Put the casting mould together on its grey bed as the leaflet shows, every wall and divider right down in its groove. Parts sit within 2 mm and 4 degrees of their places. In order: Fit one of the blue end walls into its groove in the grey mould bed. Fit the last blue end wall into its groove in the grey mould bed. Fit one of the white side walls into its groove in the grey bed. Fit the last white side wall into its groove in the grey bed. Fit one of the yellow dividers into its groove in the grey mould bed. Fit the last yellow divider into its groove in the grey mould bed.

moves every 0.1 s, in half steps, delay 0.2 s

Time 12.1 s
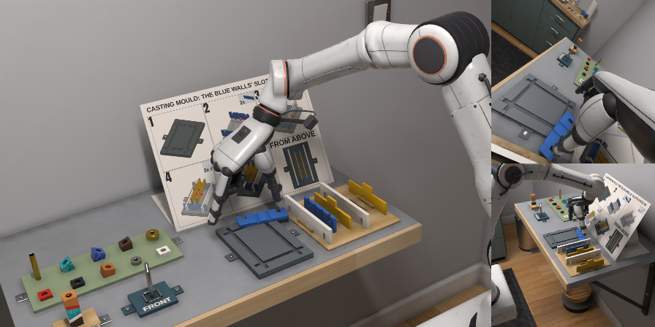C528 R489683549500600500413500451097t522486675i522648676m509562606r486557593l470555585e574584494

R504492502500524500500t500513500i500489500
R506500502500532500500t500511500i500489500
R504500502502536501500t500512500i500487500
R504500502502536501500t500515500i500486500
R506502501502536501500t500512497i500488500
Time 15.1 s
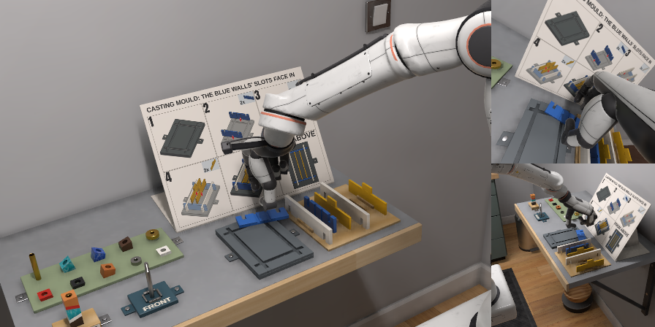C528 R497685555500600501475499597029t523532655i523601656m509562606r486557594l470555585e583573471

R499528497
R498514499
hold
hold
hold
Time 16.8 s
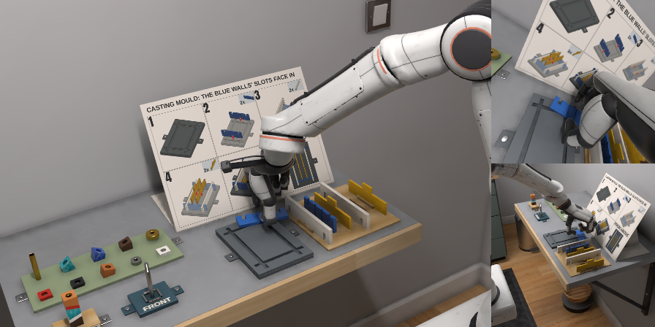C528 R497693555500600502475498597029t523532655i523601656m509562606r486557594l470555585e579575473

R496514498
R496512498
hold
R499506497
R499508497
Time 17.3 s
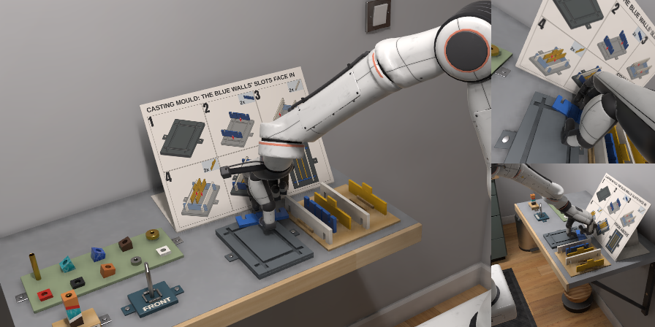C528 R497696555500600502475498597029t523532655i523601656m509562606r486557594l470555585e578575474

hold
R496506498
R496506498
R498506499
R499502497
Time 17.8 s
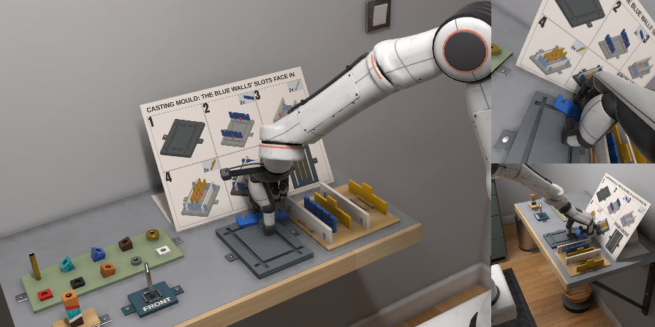C528 R496697555500600502475498597029t523532655i523601656m509562606r486557594l470555585e577576475

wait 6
R498504499
hold
R499506497
hold
hold
R498504499
hold
hold
hold
hold
hold
Rt501506501i500497500
Rt501511500i501491500
Rt501514500i501488500
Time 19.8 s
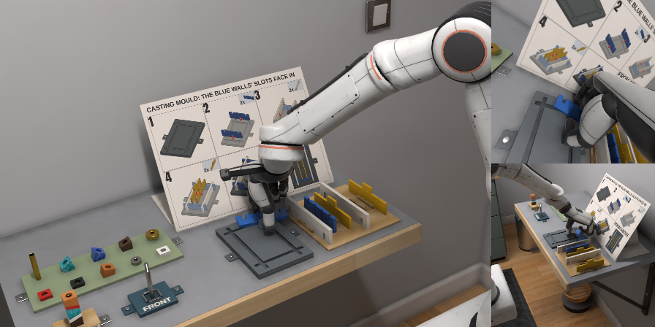C528 R496697555500600502475498597027t523532654i523601656m509562606r486557594l470555585e577576475

Ri502489500
Rt500497499i500499499m500500499r500500499l500500499
Rt500499498i500498497m500500495r500500496l501500496
R500506496i500498497
R499502497t501504499i501496499m500500495r500500496l501501496
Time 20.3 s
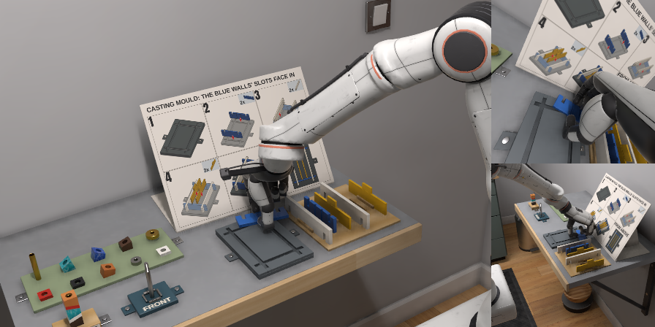C528 R496697555500600502475498597018t524539654i524595656m509562604r486557592l470555584e577576475

Rm500500495r500500496l501501496
R498504499r500500496
Rt500504499i500496499m500500496r500501496l501501497
Rm500500496r499501496l500501497
Rm500500496r499501496l500501497
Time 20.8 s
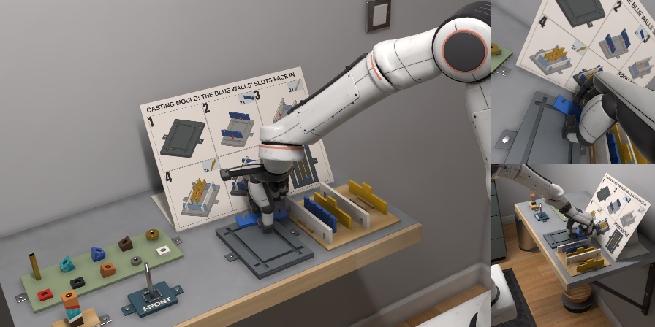C528 R496697555500600502475498597017t524540654i524594656m509562596r487557586l470557578e577576475

Rm500500496r499501497l500501497
hold
R499504497t501504499m500501497r500502498l500501498
hold
hold
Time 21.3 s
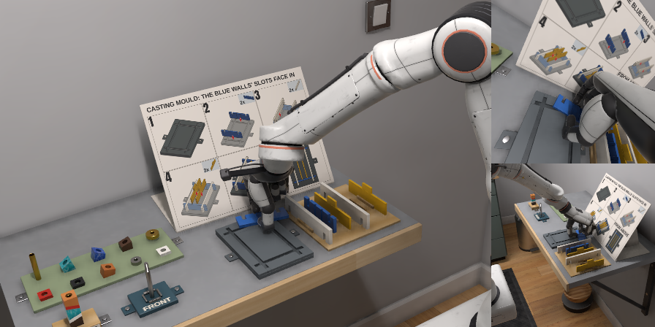C528 R496697555500600502475498597017t524540654i524594656m509562591r486558581l469558574e577576475

R499494497m500501499r499502499
R499488497
R498484499
R498484499
R498482499
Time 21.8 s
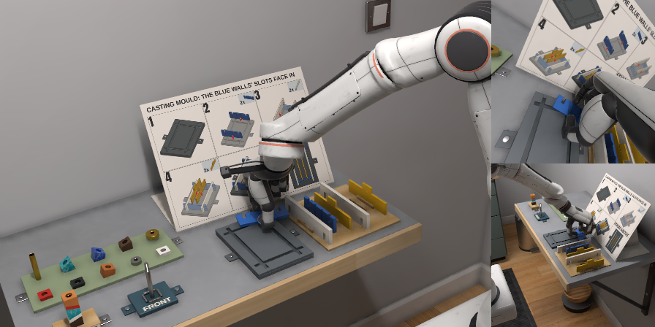C528 R497695555500600502475498597017t524540654i524593656m509564589r485561580l469559573e578575474

R496484498
R496484498
R499486497
R499490497
hold
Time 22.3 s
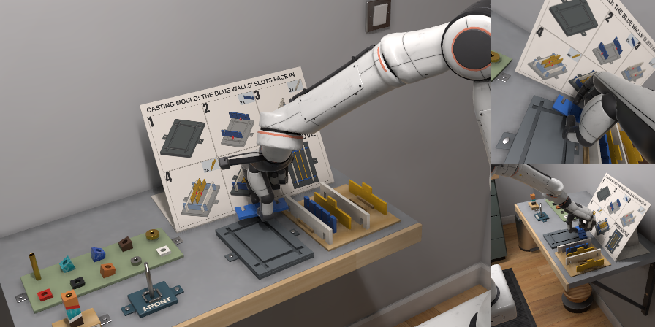C528 R496689555500600502475498597017t524540654i524593656m509564589r485561580l469559573e581574473

hold
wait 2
R499502482499506502500
R498502464497512501500
R496502448496518498500
R496504442496520498500
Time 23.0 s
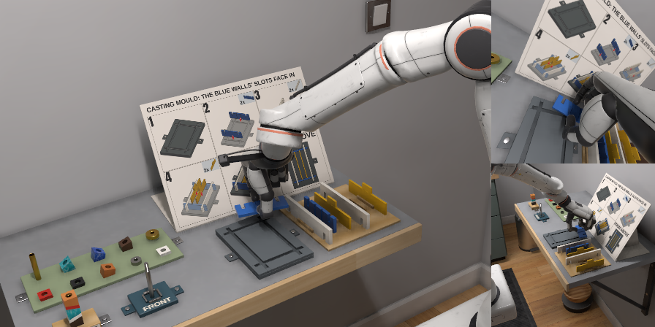C528 R497689553499600501478499598017t524540654i524593656m509564589r485561580l469559573e581574471

R496504438496522498500
R496504438494522498500
R496504438494522499500
R496502438494522499500
R496502438494522498500
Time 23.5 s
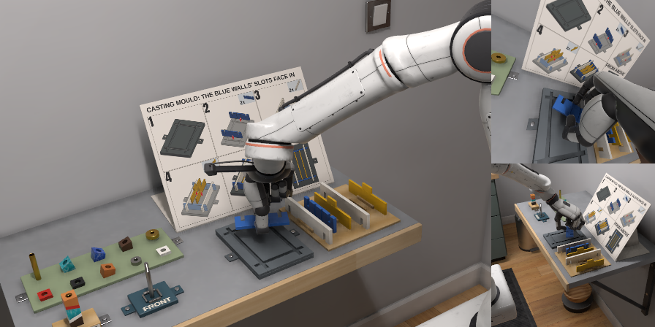C528 R496689537499600498498502600017t524540654i524593656m509564589r485561580l469559573e581573467

R496504438494522498500
R498504438494522499500
R497504440494522499500
R495506446494520498500
R495512455494516498500
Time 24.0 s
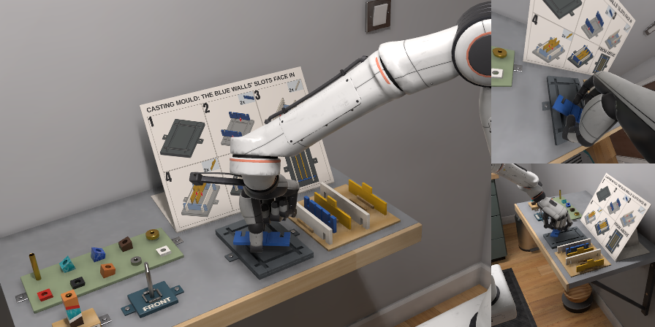C528 R496689520497600495519505598017t524540654i524593656m509564589r485561580l469559573e579573464

R497522471494510498500
R498526488
R497518497
hold
hold
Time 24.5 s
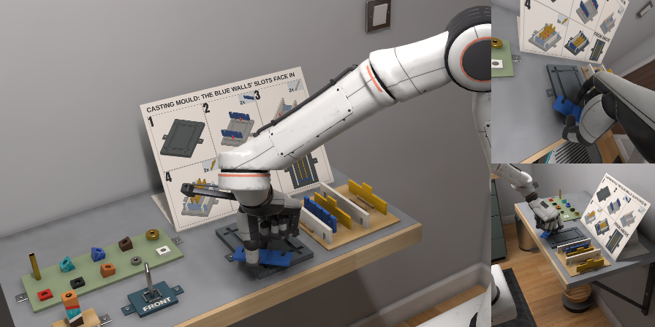C528 R496693512498600493529508595017t524540654i524593656m509564589r485561580l469559573e575575463

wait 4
R498504499
R496508498
R496510498500502500500
R496510498
R498510499
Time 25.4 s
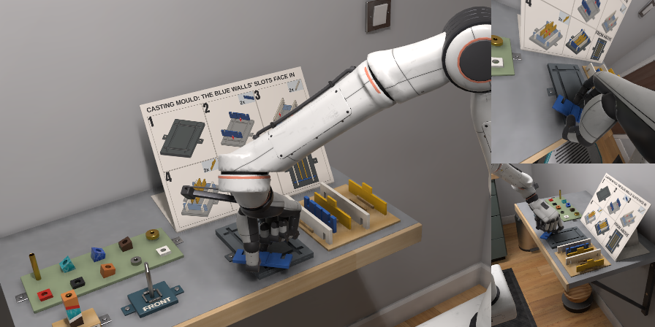C528 R496694512498600492529508595017t524540654i524593656m509564589r485561580l469559573e575575463

R498510499
R498508499
R496506498
R497506497
hold
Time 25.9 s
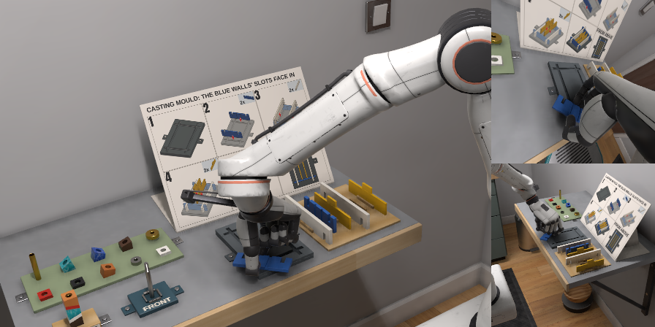C528 R496696512498600492529508595017t524540654i524593656m509564589r485561580l469559573e574575464

R498504499
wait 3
Rt500503499i500498499
Rt500499500i500499500
Ri500501500
Rt500498500i500502500
Rt500498500i500503500
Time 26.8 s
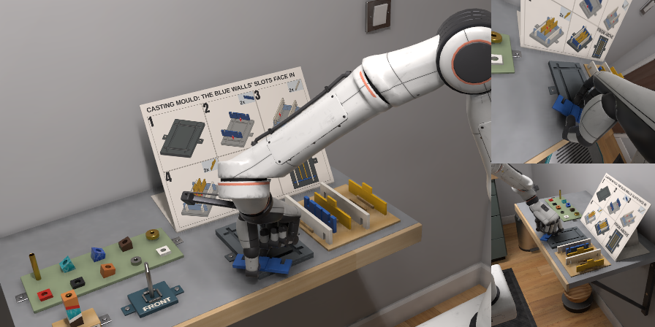C528 R496696512498600492529508595018t524539655i524593656m509564589r485561580l469559573e573575464

Rt500497500i500504500
Rt498493503i498509503m500499506r500499502l500499502
Ri498510504m500499508r501495505l501496505
Rt499495502i498510504m500499508r500497509l501497507
Ri498509504m500500509r500499506l501499504
Rm500499508r500499505l501500503
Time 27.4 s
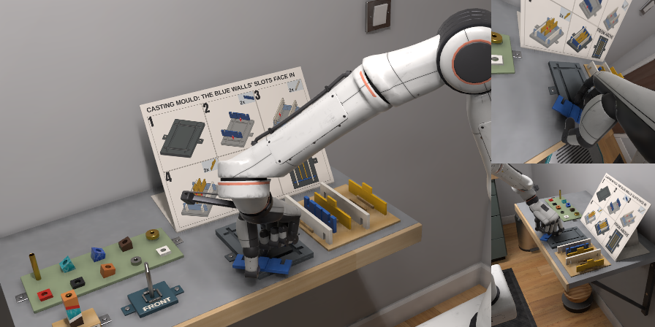C528 R496696512498600492529508595028t523532657i523600657m509563595r486557584l469556576e573575464

Ri498507503r500500503l501500502
R500502500i498507503m500500503r500500503l501500502
R500488500i498507503r500500503l500500503
R500476500r500500503
R498468499i500498499l500500503
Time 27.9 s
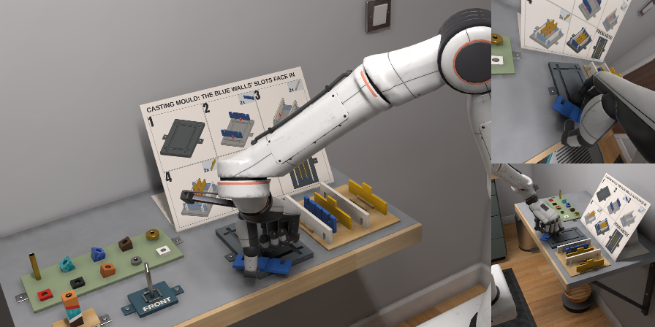C528 R496695512498600493529508595032t523530657i522606660m509562605r486557591l470556582e574575463

R498468499i501495498
R496468498i501495498
R496474498
Ri500498500
Ri500499500
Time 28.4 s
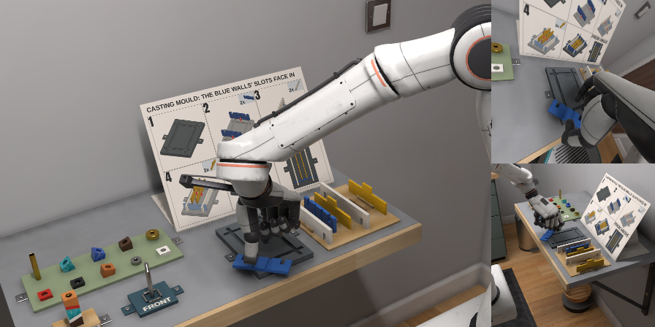C528 R496686512497600492529508595031t523530657i523604659m509562605r486557594l469556585e579573462

hold
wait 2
R498500499
Re531502498
Re534510497
Re535514495
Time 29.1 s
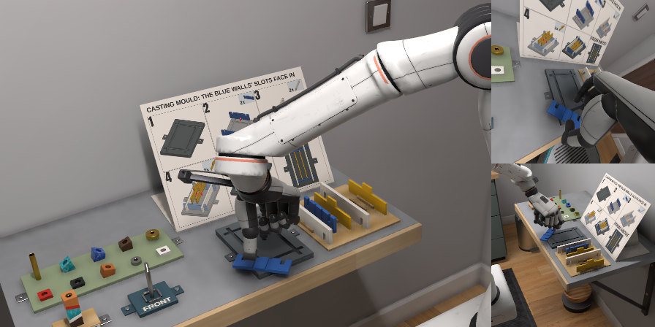C528 R496685512498600492529508595031t523530657i523603659m509562605r486557594l469556585e579574462

Re536516496
Re536522496
Re536526496
Re537528494
Re537530494
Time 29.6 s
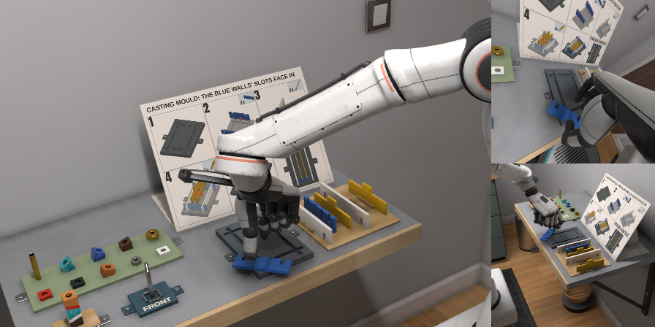C528 R496685512498600492529508595031t523530657i523603659m509562605r486557594l469556585e581579462

Re536532496
Re536532496
Re535534495
Re535534495
Re532534496
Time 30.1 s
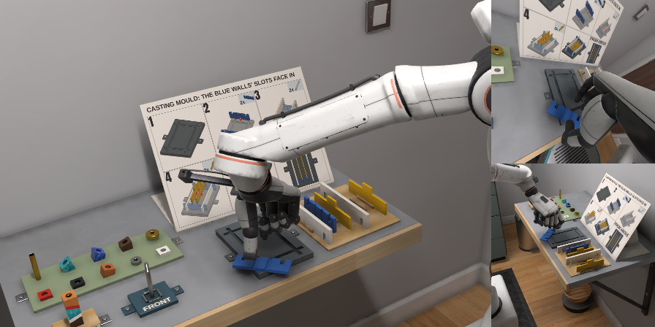C528 R496685512497600492529508595031t523530657i523603659m509562605r486557594l469556585e586591461

Re532534496
Re530536495
Re530536495
Re528534497
Re528528497
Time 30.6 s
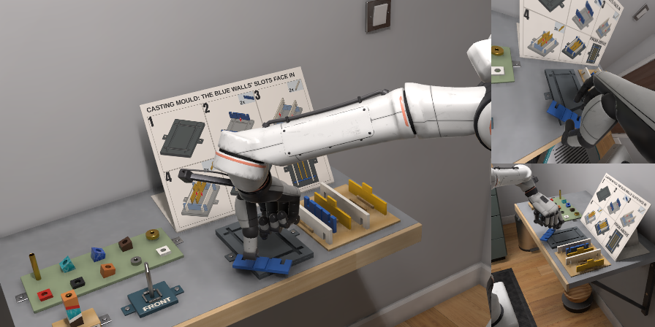C528 R496685512497600492529508595031t523530657i523603659m509562605r486557594l469556585e588602460

R496504498e525520498
Re523514497
hold
R498504499e525504498
hold
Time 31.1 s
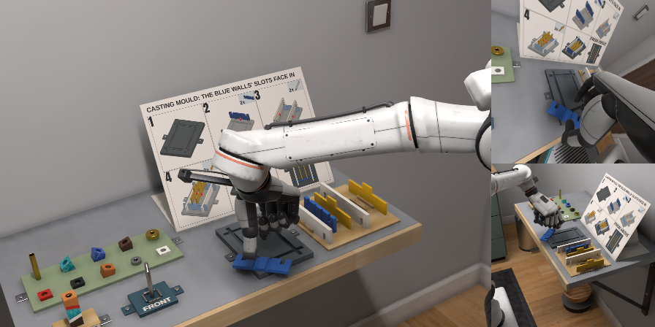C528 R496685512498600492529508595031t523530657i523603659m509562605r486557594l469556585e589608460

hold
hold
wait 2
Rt501496506i499506508
Rt501483516i498521517
Rt501468519i499536517
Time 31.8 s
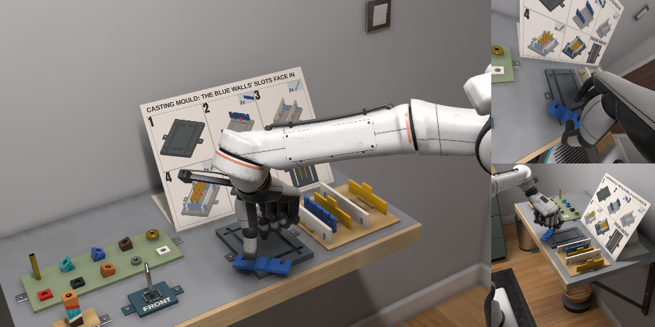C528 R496685512498600492529508595031t523530657i523603659m509562605r486557594l469556585e589608460

Rt501463512i500536508
Rt500472503
Rt498486498i501509498
Rt497495498
Ri500501500
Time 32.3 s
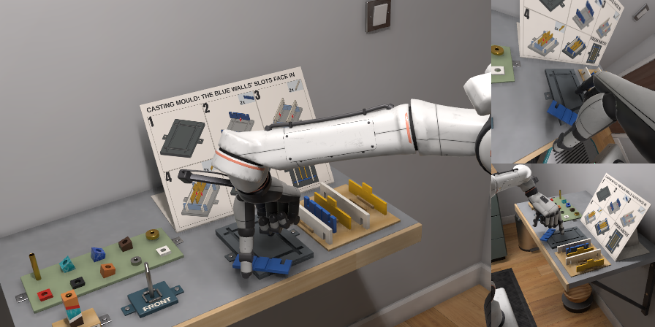C528 R496685512498600492529508595097t524486676i521647677m509562605r486557594l469556585e589608460

Rt499499500
Rt502499500
Rt500499500
hold
Rt499500500
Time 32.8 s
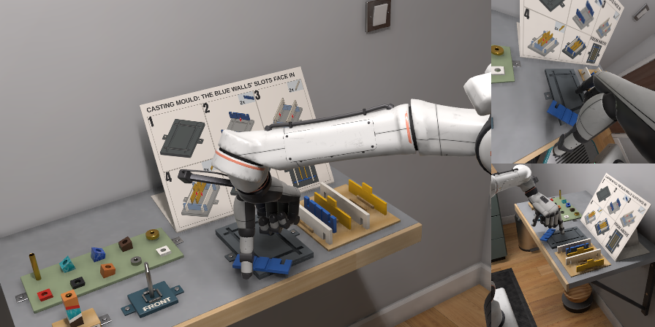C528 R496685512498600492529508595100t522484675i521648676m509562605r486557594l469556585e589608460

Rt500504501i500497501
R498496499498494504500t500503501
R500490500498488506500i500498501
R502492501496480509500
R502498501495472513500
R504500502493468517500
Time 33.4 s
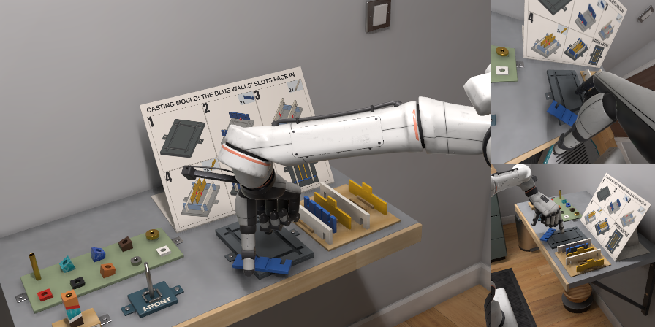C528 R496684512495599490520511597095t521487676i521645677m509562605r486557594l469556585e594607459

R504500502494466519500
R503502503494466519500
R503502503495466517500
R503502503495466517500
R503502503492466518500
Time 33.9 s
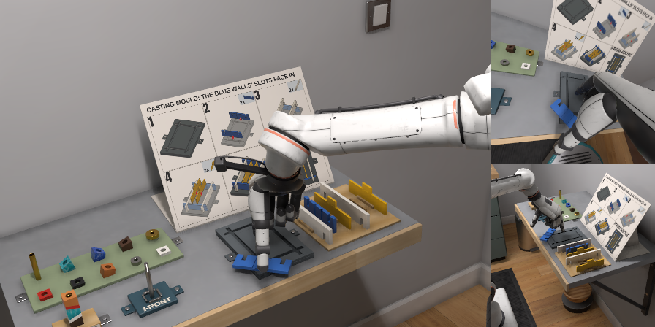C528 R496684513486597481490518598095t521487676i521644678m509562605r486557594l469556585e606607456

R503502503492466518500
R501502503494466519500
R501504503494468519500
R500502504494468519500
R500502504495466517500
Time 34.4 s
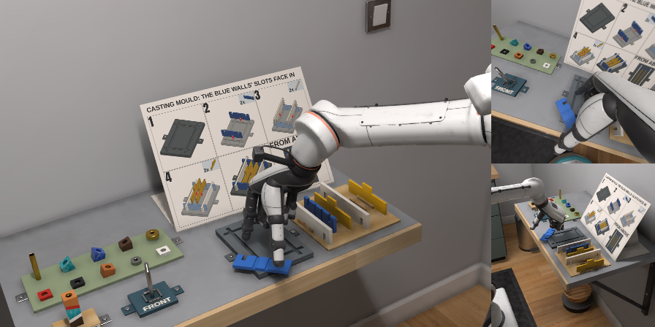C528 R497684513479592467453520586095t521487676i521644678m509562605r486557594l469556585e613607451

R500504504495466517500
R500506504492468518500
R500504504492468518500
R498504504492466518500
R498504504492466518500
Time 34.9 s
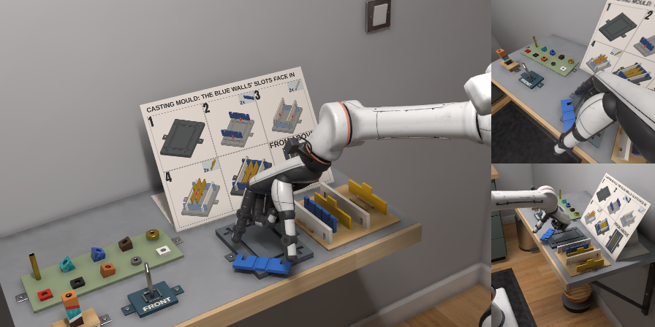C528 R498684514477586455426515565095t521487676i521644678m509562605r486557594l469556585e609607452

R498504504492466518500
R498502504493466517500
R498504504491470516500
R498508504492472514500
R497514501493478510500
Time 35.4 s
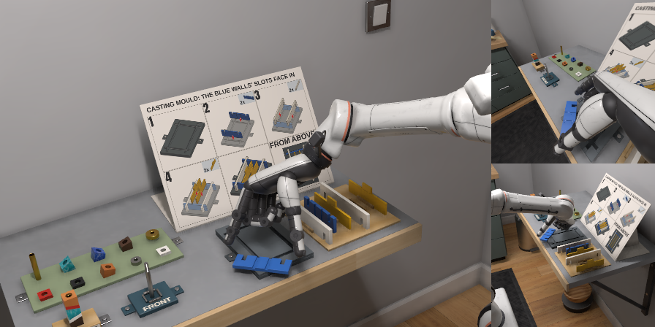C528 R498684514480580443408504538095t521487676i521644678m509562605r486557594l469556585e601607462

R497516501495486507500
R498512499
hold
hold
hold
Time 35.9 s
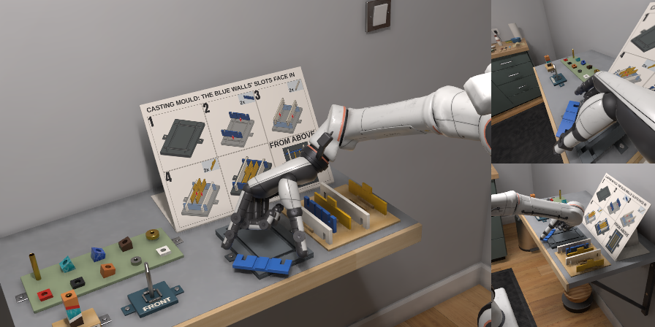C528 R498686515482577439404500527095t521487676i521644678m509562605r486557594l469556585e596608468

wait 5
R499504497
hold
hold
hold
R496506498
R496510498
R496514498500498500500
R496514498
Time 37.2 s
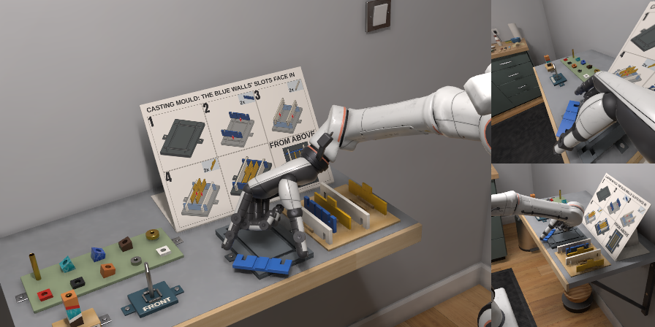C528 R498686515482577438404500527095t521487676i521644678m509562605r486557594l469556585e596608468

R496512498
R499512497
R499514497
R498514499
R498514499
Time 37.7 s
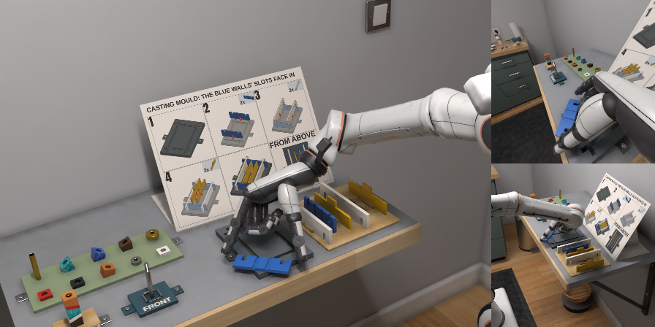C528 R498689514483577438404500526095t521487676i521644678m509562605r486557594l469556585e595608469

R499514497
R497512497
R496512498
R498510499
R498508499
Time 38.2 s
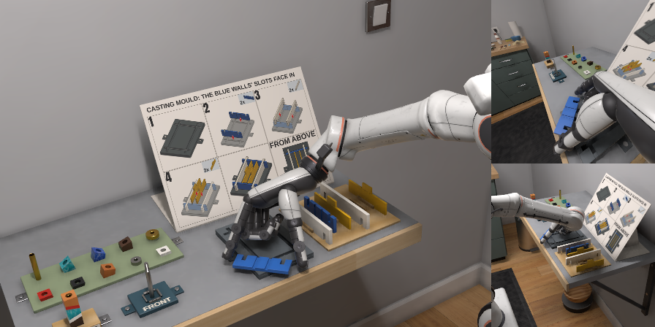C528 R497692514483577438404500526095t521487676i521644678m509562605r486557594l469556585e595608470

R499506497
R499506497
R498506499
R498506499
hold
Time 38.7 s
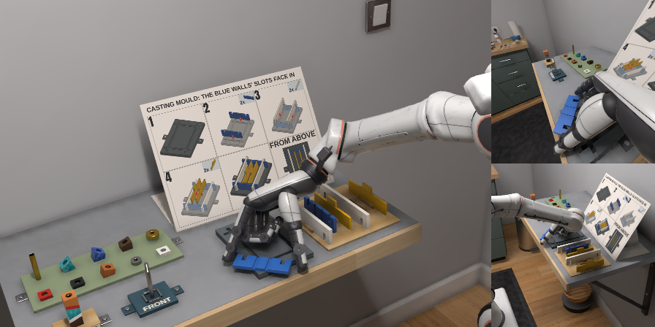C528 R498693514483577438404500526095t521487676i521644678m509562605r486557594l469556585e594608471

R499504497
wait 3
Rt500506500i500496500
R496502498t500512500i500491500
Rt500513500i500491500
Rt500511500i500493499
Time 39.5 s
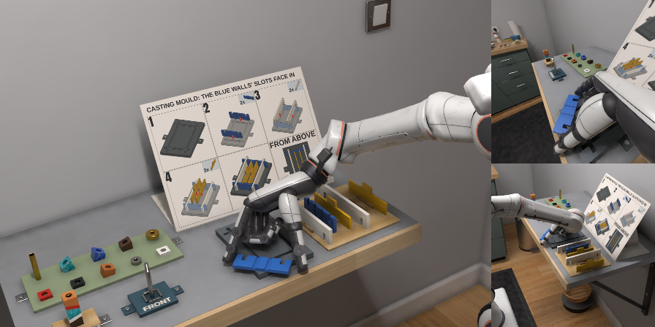C528 R498694514483577438404500527089t521491677i522639679m509562605r486557594l469556585e594609471

Rt500502500i500498499
Rt500505501i500498501m500500499r500500499l501500499
Rt500510502i500493502m500500496r500500496l501500496
Rt500515501i500489502m500499495
Rt500512501i500487502m500500495r500500496l501501496
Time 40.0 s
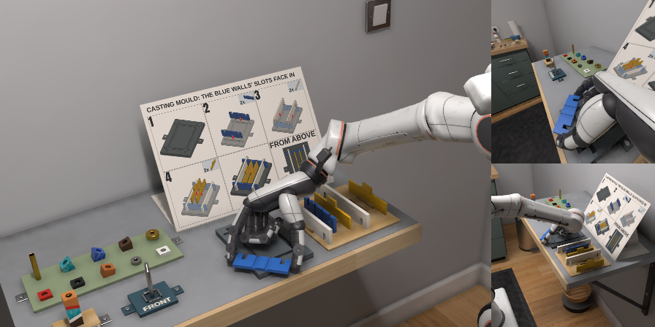C528 R497694515483577438404500527077t521500676i521635678m509562605r486557593l470556584e594609471

Rm500500495r500500496l501501496
Rm500500496r500500496
Rm500500496r500501496l500501497
Ri501488501m500500496r500501496l500501497
Rl501499501
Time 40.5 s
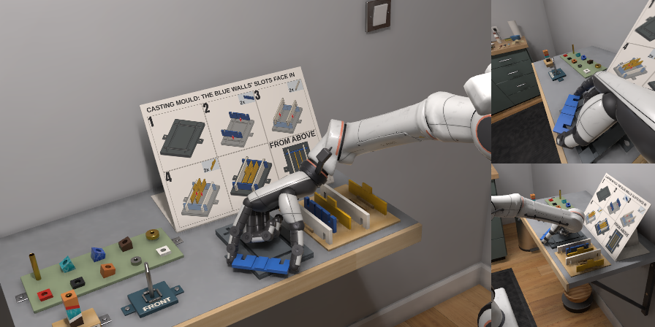C528 R497694515483577438404500527075t521502677i521634679m509562597r486557587l470557578e594609471

Rl501499501
hold
Rl501499501
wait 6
R498486499
R498470499
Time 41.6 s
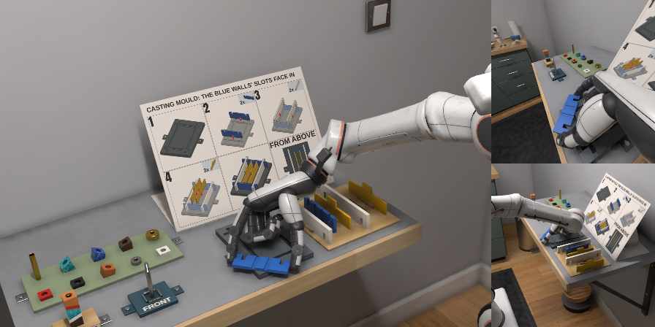C528 R497694515483577438404500527075t521502677i522634679m509562593r486557584l470556578e594609471

R497458501504498500500
R495458502508496501500
R492468508517494501500
R493482512527490503500
R493494517532488503500
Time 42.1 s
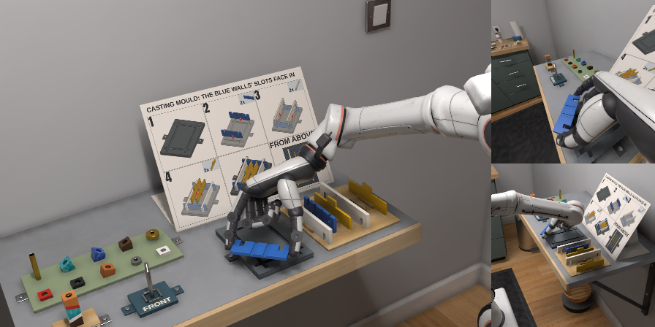C528 R497684516484581443403497524075t521502677i522634679m509562593r486557584l470556578e596608468

R492496518533486503500
R491498516535486504500
R491500516535486504500
R493502517535488504500
R493500517535488504500
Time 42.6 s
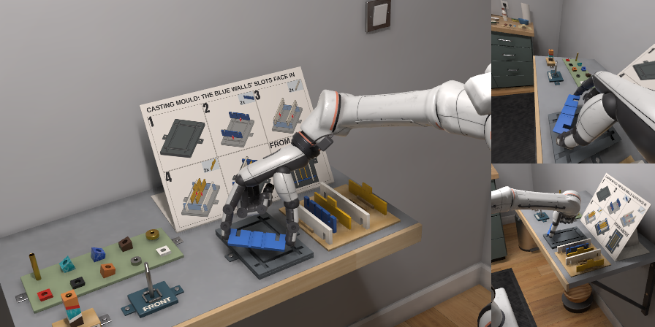C528 R495683522486594469401489509075t521502677i522634679m509562593r486557584l470556578e598607465

R491500516535486504500
R493502517535486504500
R493502517534488506500
R494502515534488506500
R493504517535488504500
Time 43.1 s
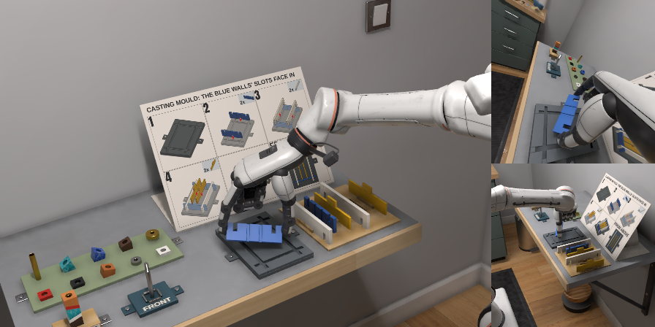C528 R494683529484599499402484492075t521502677i522634679m509562593r486557584l470556578e601607461

R493504517536488502500
R493502517535486504500
R493504517535486504500
R495506517533488503500
R495504517533488503500
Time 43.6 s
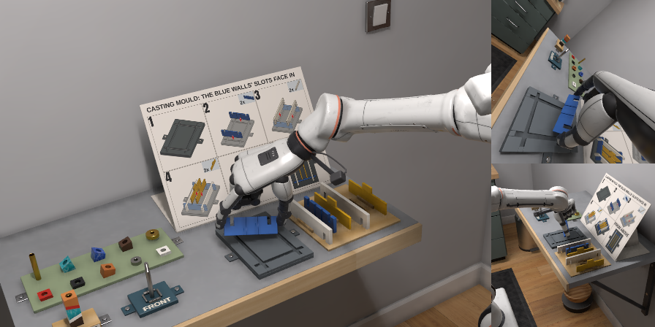C528 R492684536478593529404485474075t521502677i522634679m509562593r486557584l470556578e604607457

R495506517535486504500
R495506517535486504500
R495506517535488504500
R495506517533488503500
R495508517532488503500
